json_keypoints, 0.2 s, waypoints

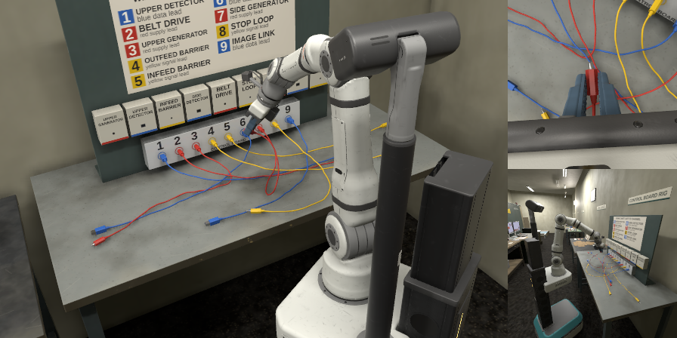R 510 -203 197, 49 9 -86, 17 -99 -1, 13. Base. Camera -336 871 936, 52 -66 -54, -81 -59 -6
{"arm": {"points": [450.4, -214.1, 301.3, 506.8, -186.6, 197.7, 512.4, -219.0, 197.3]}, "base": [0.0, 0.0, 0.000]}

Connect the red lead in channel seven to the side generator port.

{"arm": {"points": [451.3, -263.6, 310.5, 510.6, -251.8, 206.4, 511.1, -271.8, 206.3]}, "base": [-0.1, 0.0, 0.000]}
